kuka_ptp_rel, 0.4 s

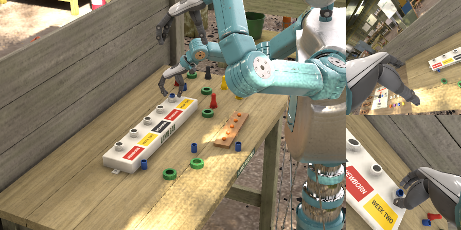R joints 39 32 -27 88 23 -73 31, 591 -299 81, 1 0 -100, 99 -14 1, 41, tips 15 19 124, 24 75 125, 6 76 125. L joints 115 45 -54 100 81 -114 49, 458 250 530, 0 0 -100, -100 0 0, 96, tips 15 12 123, 21 -106 124, 4 -106 125. Torso joints 331. Base. Camera 241 1664 1087, 15 -86 -48, -99 -16 -2

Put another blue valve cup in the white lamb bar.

R: PTP_REL {A1 0.50, A2 2.11, A3 1.53, A4 1.47, A5 2.44, A6 -1.57, A7 -1.36}
R: GRIP(45.8)
R: SET_thumb({thumb_x -0.5, thumb_y 1.1, thumb_z 0.2})
R: SET_index({index_x 0.4, index_y -1.5, index_z 0.3})
R: SET_middle({middle_x 0.3, middle_y -1.5, middle_z 0.2})
L: PTP_REL {A1 0.02, A2 -0.07, A3 -0.02, A4 -0.01, A5 -0.01, A6 -0.02, A7 0.04}
